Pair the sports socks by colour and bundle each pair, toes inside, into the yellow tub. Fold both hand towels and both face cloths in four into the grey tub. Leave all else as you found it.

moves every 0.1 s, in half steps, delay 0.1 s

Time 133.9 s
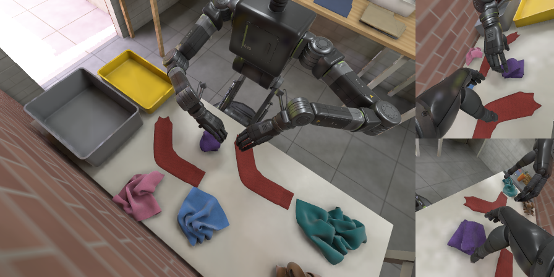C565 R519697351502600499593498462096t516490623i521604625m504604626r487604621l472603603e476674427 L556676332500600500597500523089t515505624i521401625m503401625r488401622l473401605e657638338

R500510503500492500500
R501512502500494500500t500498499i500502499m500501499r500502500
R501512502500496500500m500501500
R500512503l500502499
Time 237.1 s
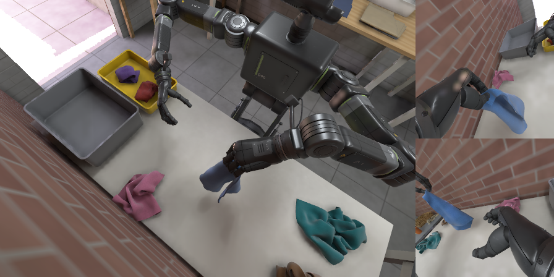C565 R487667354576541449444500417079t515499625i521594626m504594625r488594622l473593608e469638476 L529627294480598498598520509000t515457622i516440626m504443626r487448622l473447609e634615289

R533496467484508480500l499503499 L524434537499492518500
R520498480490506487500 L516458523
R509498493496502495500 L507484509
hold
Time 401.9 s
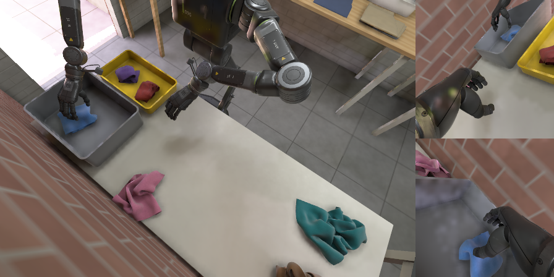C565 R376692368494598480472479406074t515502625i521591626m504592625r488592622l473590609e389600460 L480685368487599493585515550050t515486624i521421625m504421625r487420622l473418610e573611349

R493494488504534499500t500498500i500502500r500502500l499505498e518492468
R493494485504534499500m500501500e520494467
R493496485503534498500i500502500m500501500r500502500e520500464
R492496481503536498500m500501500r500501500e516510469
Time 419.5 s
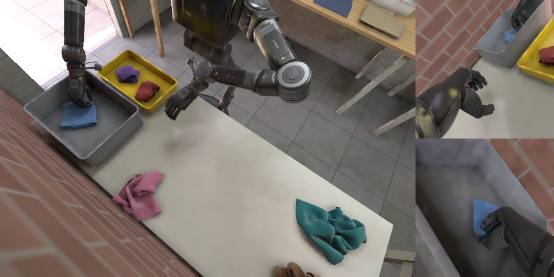C565 R370711393500600504481504402016t515531624i521562625m504562625r487562622l472564609e382620480 L480685369487599493585515550050t515486624i521421625m504421625r487420622l473418610e572611349

R501496507t500496500i500505500m500505500r500505500l500505500
R502498506502500499500i500503500
R502498506t500496500i500504500m500505500r500505500l500504500
R502496506i500503500l500504500
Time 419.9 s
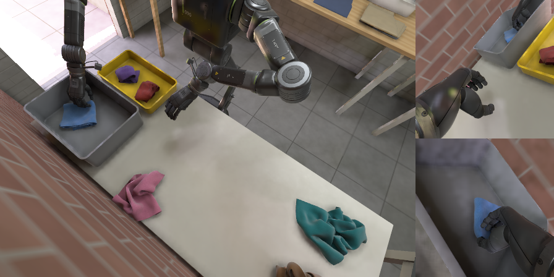C565 R370711394501600505481505402025t515527624i521567625m504567625r487567622l473569609e382620481 L480685369487599493585515550050t515486624i521421625m504421625r487420622l473418610e572611349

Rt500496500i500504500m500504500r500505500l500505500
R502496503t500496500i500504500m500503500
R502492503m500503500r500503500l500503500
R502486503i500502500
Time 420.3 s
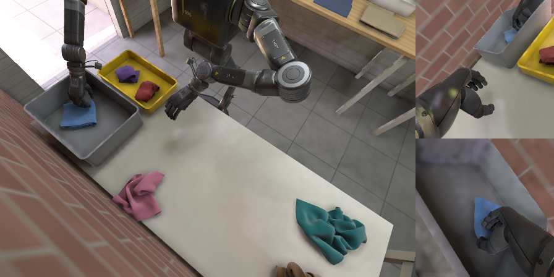C565 R370711395501600505481505402035t514522624i521572625m504572625r487572622l473574609e381620482 L480685369487599493585515550050t515486624i521421625m504421625r487420622l473418610e572611349

R502478503500502500500t501498500i500502500m500502500r500502500
R501472502i500501500l500501500e499480508
R501464504498502501500i500501500l500501500e498474507
R502460503498504501500t500499500l500501500e498474514
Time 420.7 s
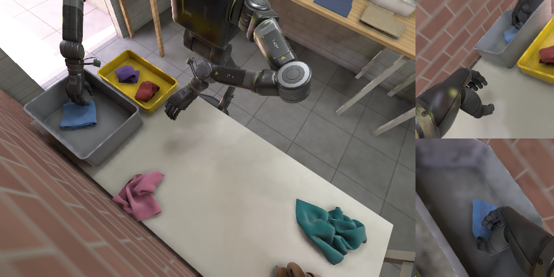C565 R371706395501600505480505402039t515520624i521574625m504574625r487574622l473576609e381618483 L480685369487599493585515550050t515486624i521421625m504421625r487420622l473418610e572611349

R502456503497506500500t500497500i500503500m500503500r500502500l500503500
R505454503497506500500
R508450504496508501500t500496500i500504500m500504500r500504500l500504500
R514448504494510502500
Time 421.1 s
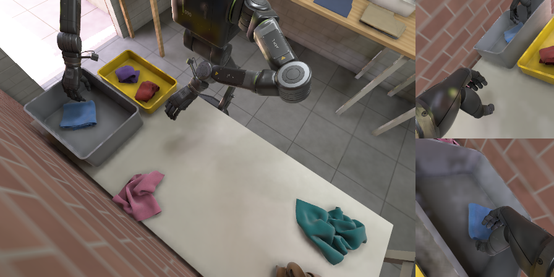C565 R371697395501600503476503403044t515518624i521576625m504576625r487576622l473579609e381613486 L480685369487599493585515550050t515486624i521421625m504421625r487420622l473418610e572611349

R517444505494512502500t500496500i500503500m500503500r500504500l500504500
R519438505494514502500
R522434505492516503500t500496500i500504500m500504500r500504500l500503500e501478527
R522430505492516503500l500502500e502476529
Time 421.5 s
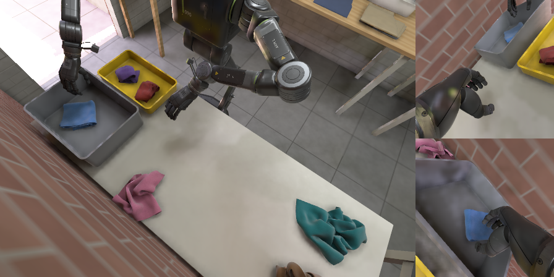C565 R374685396499600498467498406051t515514624i521580625m504580625r487581622l473583609e380609492 L480685369487599493585515550050t515486624i521421625m504421625r487420622l473418610e572611349

R525426506492518503500t500496500i500504500m500504500r500504500l500503500e503476526
R531424506491520505500e503480523
R524436504492516503500
R512468503496508501500
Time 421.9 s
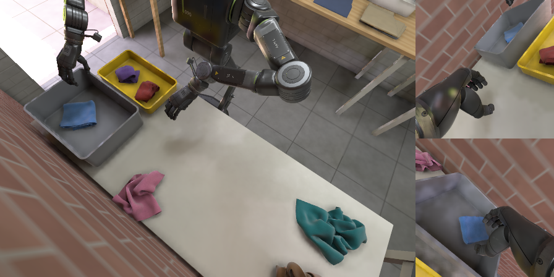C565 R379670397495600492455490411059t515510624i521584625m504584625r487585622l472586609e381604498 L480685369487599493585515550050t515486624i521421625m504421625r487420622l473418610e572611349

hold
hold
hold
hold
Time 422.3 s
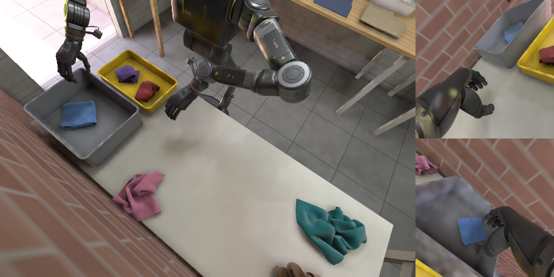C565 R380668397495599491453490412060t515509624i521584625m504584625r487585622l472586609e381603499 L480685369487599493585515550050t515486624i521421625m504421625r487420622l473418610e572611349

hold
R506498501
hold
hold
hold
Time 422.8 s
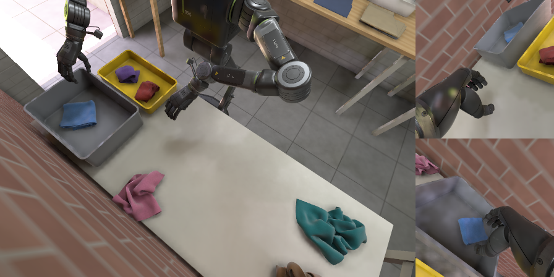C565 R380669397495599491454490412060t515509624i521584625m504584625r487585622l472586609e381603499 L480685369487599493585515550050t515486624i521421625m504421625r487420622l473418610e572611349

L498500458498510507500t500499500i500501500m500501500r500501500l500501500
L494502415493520513500i499500500m501500500
L495504391492524516500t501494500i500502500m500501500
L496506396492524516500t500499500m500502500r500501500
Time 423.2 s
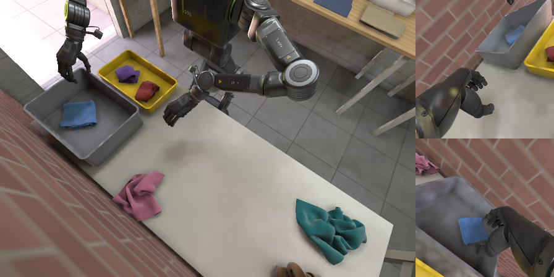C565 R380669397495599491454490412060t515509624i521584625m504584625r487585622l472586609e381603499 L479685358481598491588521542049t515485624i521421625m504421625r487421622l473419610e578611351

L494508400495524517500t500496500i500502500m500501500l500501500
L492510407495522517500t500501500m500502500r500502500
L491510415495520517500l500502500
L491512421496518514500t500501500i500501500
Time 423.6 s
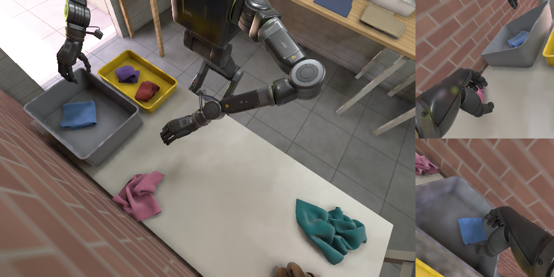C565 R380669397495599491454490412060t515509624i521584625m504584625r487585622l472586609e381603499 L478687337469595492591533525044t515482624i521423625m504423625r487422622l473420609e583612353

L492514425497516512500t500496500i500502500
L491516428497516512500t500499500m500501500r500501500
L491516433499516511500t500496500i500502500l499501500
L490516442499514511500t500501500m500502500r500502500
